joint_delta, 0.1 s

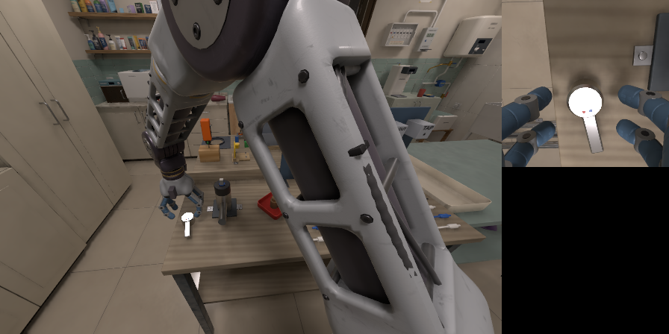R joints -41 30 101 0 48 130, 726 362 58, 0 0 -100, 0 -100 0, 61, tips 19 -38 146, 18 38 147, -18 38 147, -18 -39 147. Torso joints 343. Camera 322 181 493, 82 -8 -56, -10 -100 0

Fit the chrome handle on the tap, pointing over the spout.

R500500500500500494499t500501500i500499500m500499500r500501500
